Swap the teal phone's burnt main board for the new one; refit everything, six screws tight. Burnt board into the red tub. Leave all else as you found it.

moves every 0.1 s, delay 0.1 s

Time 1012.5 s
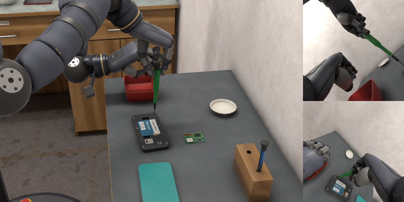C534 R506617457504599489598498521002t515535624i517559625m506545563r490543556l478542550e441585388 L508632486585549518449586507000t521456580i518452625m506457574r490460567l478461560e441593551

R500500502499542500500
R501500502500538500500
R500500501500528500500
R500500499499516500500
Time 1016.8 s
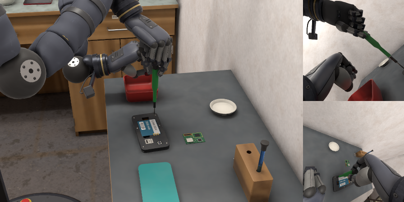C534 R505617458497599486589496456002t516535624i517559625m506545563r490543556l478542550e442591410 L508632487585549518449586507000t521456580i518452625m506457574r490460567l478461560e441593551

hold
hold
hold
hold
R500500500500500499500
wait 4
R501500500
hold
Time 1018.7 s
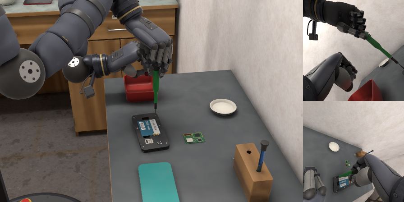C534 R506618458498599486589495456002t516535624i517559625m506545563r490543556l478542550e442591409 L508632487585549518449586507000t521456580i518452625m506457574r490460567l478461560e441593551

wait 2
R500502500
hold
R500503500
R500503500500499501500t503518494
R499503500500493501500
R499503499500485500500e500498481
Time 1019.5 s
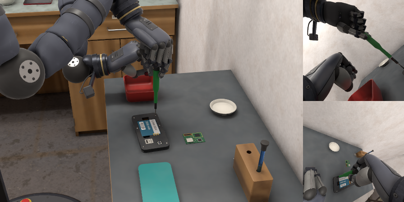C534 R506618458498599486590495456002t516535624i517559625m506545563r490543556l478542550e442591410 L508632487585549518449586507000t521456580i518452625m506457574r490460567l478461560e441593550

R499503499500476500500
R499503499500470500500
R499503499500467500500
R499503499500466501500e501485460
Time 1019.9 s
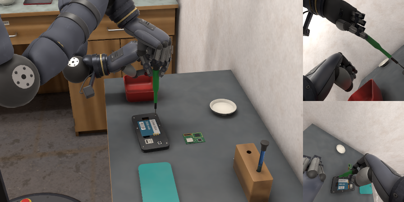C534 R506618458503599486599495486002t517535624i517559625m506545563r490543556l478542550e441589399 L508632487585549518449586507000t521456580i518452625m506457574r490460567l478461560e441593551

R499503499500466501500
R500503499500466500500
R500503499500465500500
R499503499500466501500
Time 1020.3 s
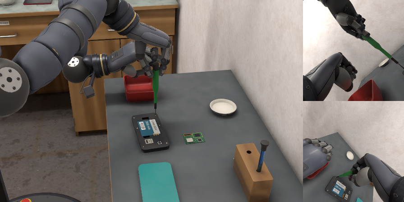C534 R506618458510599489591495541002t516535624i517559625m506545563r490543556l478542550e442580380 L508632487585549518449586507000t521456580i518452625m506457574r490460567l478461560e441593551

R499503499501473501500
R500503499501481500500
R500503500500489500500
hold
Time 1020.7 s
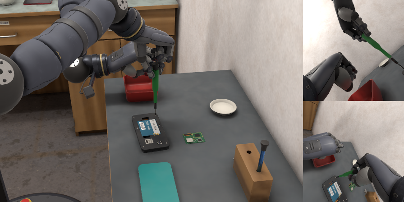C534 R506618458513599493573495568002t516535624i517559625m506545563r490543556l478542550e444575374 L508632487585549518449586507000t521456580i518452625m506457574r490460567l478461560e441593551

hold
R500503499
R500503499500499500500
R500503499500493500500
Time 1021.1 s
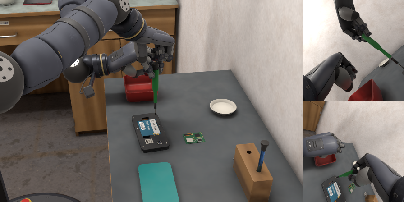C534 R505618458513599494570495571002t517535624i517559625m506545563r490543556l478542550e444574373 L508632487585549518449586507000t521456580i518452625m506457574r490460567l478461560e441593551

R500503499500485501500
R500503499500476501500
R500503499499470500500
R500503498499467500500
